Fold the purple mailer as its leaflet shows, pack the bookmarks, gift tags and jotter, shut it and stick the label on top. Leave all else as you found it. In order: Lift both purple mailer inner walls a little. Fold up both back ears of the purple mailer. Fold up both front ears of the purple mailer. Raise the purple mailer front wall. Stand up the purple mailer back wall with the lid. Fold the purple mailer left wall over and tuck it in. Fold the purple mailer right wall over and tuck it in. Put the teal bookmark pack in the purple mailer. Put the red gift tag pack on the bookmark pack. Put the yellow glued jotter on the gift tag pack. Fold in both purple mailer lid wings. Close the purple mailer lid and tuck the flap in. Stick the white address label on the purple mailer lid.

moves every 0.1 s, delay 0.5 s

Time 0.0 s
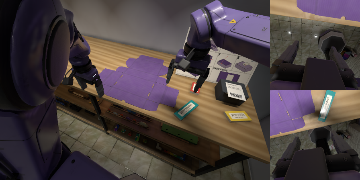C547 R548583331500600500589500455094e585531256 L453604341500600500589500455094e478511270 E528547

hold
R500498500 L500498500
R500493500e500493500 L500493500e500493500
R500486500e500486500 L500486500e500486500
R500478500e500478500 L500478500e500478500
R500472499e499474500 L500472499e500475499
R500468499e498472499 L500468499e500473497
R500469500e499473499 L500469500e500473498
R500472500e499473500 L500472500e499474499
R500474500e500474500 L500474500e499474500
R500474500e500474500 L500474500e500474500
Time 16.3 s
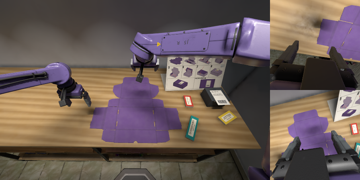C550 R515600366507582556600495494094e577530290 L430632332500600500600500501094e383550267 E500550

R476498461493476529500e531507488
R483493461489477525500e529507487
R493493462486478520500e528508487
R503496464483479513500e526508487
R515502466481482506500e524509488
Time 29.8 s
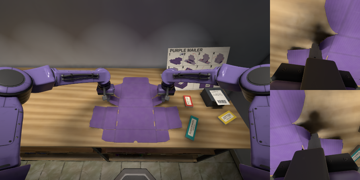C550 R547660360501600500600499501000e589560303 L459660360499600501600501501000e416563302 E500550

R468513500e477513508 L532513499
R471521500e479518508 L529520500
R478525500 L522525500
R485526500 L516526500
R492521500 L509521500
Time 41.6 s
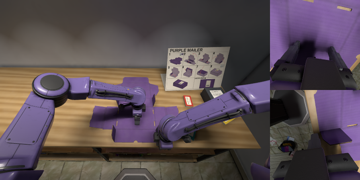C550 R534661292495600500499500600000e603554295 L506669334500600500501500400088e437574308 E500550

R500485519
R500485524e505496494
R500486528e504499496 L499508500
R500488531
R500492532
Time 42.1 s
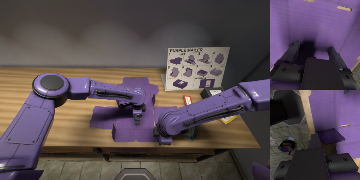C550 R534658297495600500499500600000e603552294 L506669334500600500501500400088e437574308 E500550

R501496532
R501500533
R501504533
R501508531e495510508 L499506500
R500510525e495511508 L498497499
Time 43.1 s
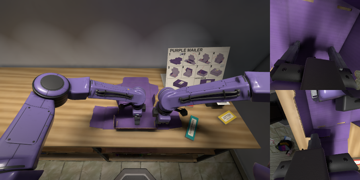C550 R534651318495600500499500600000e603551293 L506669334500600500501500400088e437574308 E500550

L519482454499500486500
L519502458499500489486
L513526472499500493500
L507541486499500496489e505523505
L502545496e505527505
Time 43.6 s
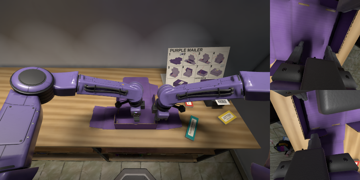C550 R533652322495600500499500600000e602554295 L506654329509600501501501400064e428566306 E500550

L500539499e505525504
L500524500e503514502
Le502507501
hold
L500500501500500500494
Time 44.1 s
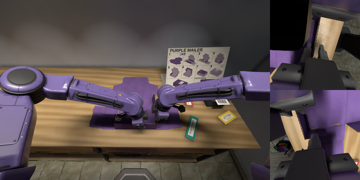C550 R533652322495600500499500600000e602553295 L513656314523597501501501400023e425567305 E500550

hold
hold
hold
R501503501 L500500501500500500482
R500498506
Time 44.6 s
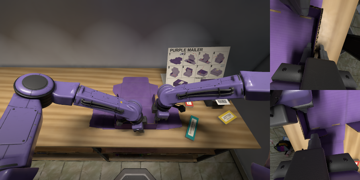C550 R533652322494600500499500600000e602553295 L513666314524597500501500400023e426573306 E500550

R501493515500500500510
R500491532501500500508
R500491546500500500520e490507509
R500494558e484512514
R500497565500500500534e480517517
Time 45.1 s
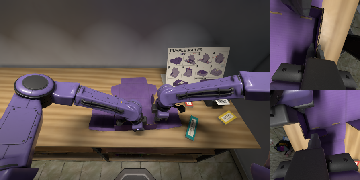C550 R533652322494600500499500600000e602553295 L513666314524597500501500400007e426573306 E500550

R500501567e475519519
R500505563501500500524e473522519
R500515548e476523516
R500526531501501500506e482524512 L500501499
R500533515
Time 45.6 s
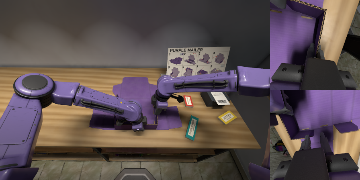C550 R533649336495600500499500600030e599555297 L513666314524597501501501400007e426573306 E500550

R500533505
R500524500
hold
hold
hold
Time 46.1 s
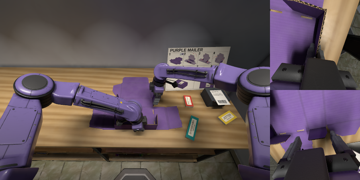C550 R533653360495600499499501600087e589564304 L513666313524597501501501400007e426573306 E500550

hold
hold
hold
hold
R500500499
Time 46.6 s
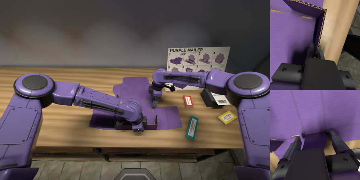C550 R533662361495600500499500600087e586569306 L513666313524597501501501400007e426573306 E500550

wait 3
R499499496
R499499492
R499496489
R500493488
R500489488
R500487488
R500486486
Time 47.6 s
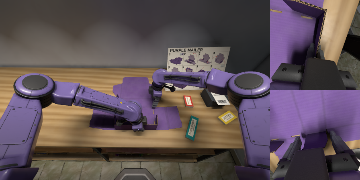C550 R533662360495600500499500600087e587569305 L513666313524597501501501400007e426573306 E500550

R500486484e510490494
R499486480e511489493
R499487476e512489492
R499489473
R500492470498499500495
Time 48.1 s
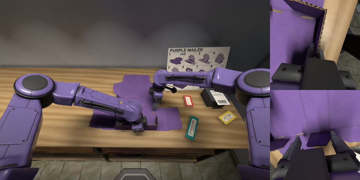C550 R533658355494600501500499600088e589565304 L513666313524597500500500400007e426573306 E500550

R500497470
R500501470497500500492
R500505472
R501509475497500500491
R501512478
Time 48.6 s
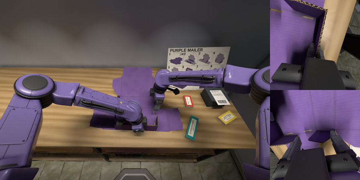C550 R533652348494600502499498600089e594559301 L513666313524597499499499400007e426573306 E500550

R501513483e504506500
R500514489
R498514495497500500497
R497514499
R496513500496500500495
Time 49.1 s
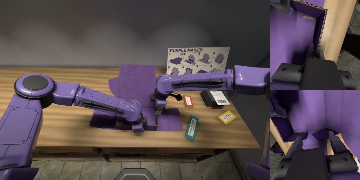C550 R533650337495600503499497600080e598555298 L513666313524597500499500400007e426573306 E500550

hold
R498511502
hold
hold
hold
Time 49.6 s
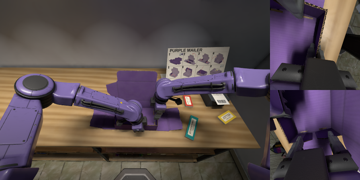C550 R532652334495600503499497600070e599555298 L513666314524597500500500400007e426573307 E500550

L500501504500499501519
hold
hold
R501511502
L500499502
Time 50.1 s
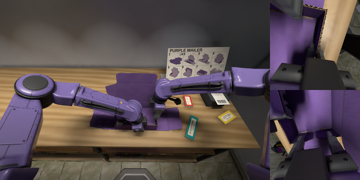C550 R531652334495600502499498600069e597555299 L513666314524597500500500400007e426573307 E500550

L500490500
L500478498499501500504
L499459499499502500500e491477495
L496443502499502502504e488469492
L489433509499501506500e488461489
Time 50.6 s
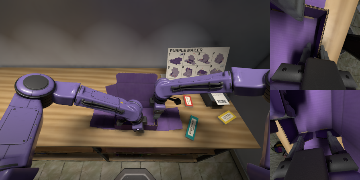C550 R531652333495600502499498600070e598555299 L513666314524597501501501400026e427573307 E500550

L481430516499501511506e492458487
L473430522498501515500
L469431525498501517506
L467430526497500518500e504458483
L466431527497500519506e508461482
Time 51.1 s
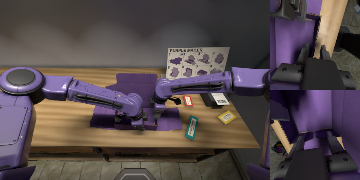C550 R531652333495600502499498600069e598555299 L512651313523597500499501400034e424566305 E500550

L466431528497500519500e512463482
L468434531498501518507e516467483
L476443542498501515500e522477491
L484457554499501510508e528491501
L492476566499500506500e533507511
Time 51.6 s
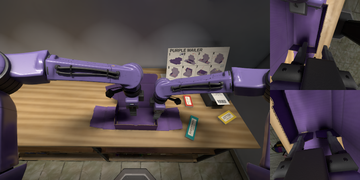C550 R531652333495600502499498600069e598555299 L500621322501600499499499400052e422547299 E500550

L496495569500500503496e534519517
L496516555e523524518
L494531535500500501476
L492537517
L493534508500500500481
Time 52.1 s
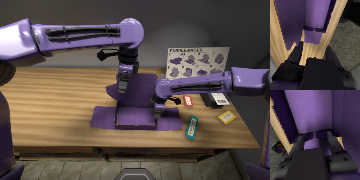C550 R531652333495600501499498600070e598555299 L489595337481598496498496400067e428536294 E500550

L495523504
L498513504502500500480
L500507510512500500500
L500508517523500500500e482495495
L500513525534500500500e477494493
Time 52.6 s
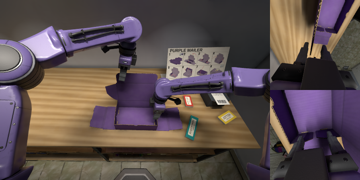C550 R531652333495600502499498600069e598555299 L486603354479598495499495400024e437544300 E500550

L500518529541500500500e478495493
L500524531545500499500e484496494
L500528531546500499500e494498497
R501511502498500500500 L500532530545501499500e506504503
L500535528544501500500e517512510
